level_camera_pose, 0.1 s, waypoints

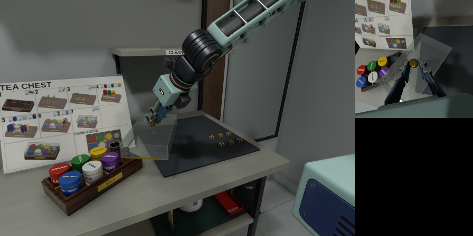R -74 228 580, -45 76 47, 71 -1 70, 27. Camera 393, 0 36 93, 100 0 0
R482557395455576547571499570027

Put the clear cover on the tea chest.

R466555386465575556584499554019
